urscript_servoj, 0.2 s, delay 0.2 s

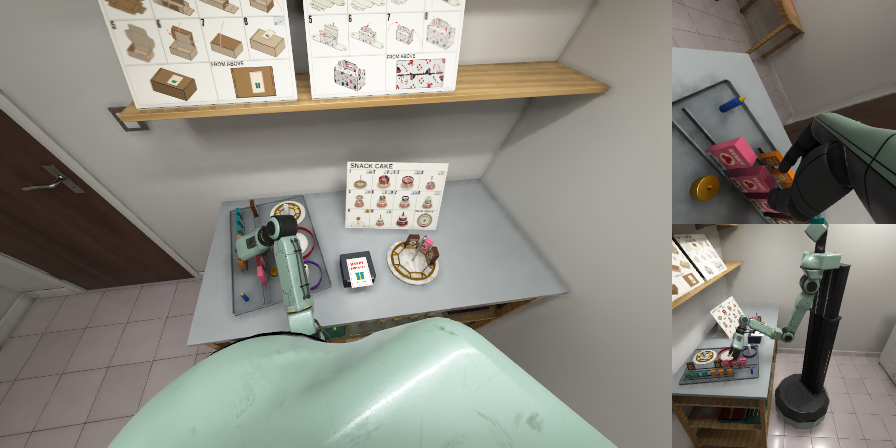R joints 27 13 107 38 -95 -89, 600 -127 914, 39 -19 -90, 42 91 0, 12, tips 20 34 149, 21 79 150, 8 52 89, -14 48 80. Torso joints 668. Base. Head -43 52. Camera 85 -51 1641, 45 -42 -79, -68 -73 0
servoj([0.4767, 0.2254, 1.8630, 0.6605, -1.6495, -1.5576])
rq_move(227)
set_thumb([0.020, 0.034, 0.149])
set_index([0.021, 0.079, 0.150])
set_middle([0.008, 0.052, 0.089])
set_ring([-0.014, 0.048, 0.080])
set_torso([0.668])
set_base([0.000, 0.000, 0.0000])
set_head([-0.7488, 0.9064])

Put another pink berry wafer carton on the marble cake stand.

servoj([0.4673, 0.2257, 1.8548, 0.6630, -1.6336, -1.5568])
rq_move(228)
set_index([0.021, 0.078, 0.150])
set_middle([0.008, 0.052, 0.090])
set_ring([-0.014, 0.048, 0.079])
set_base([0.000, 0.000, -0.0003])
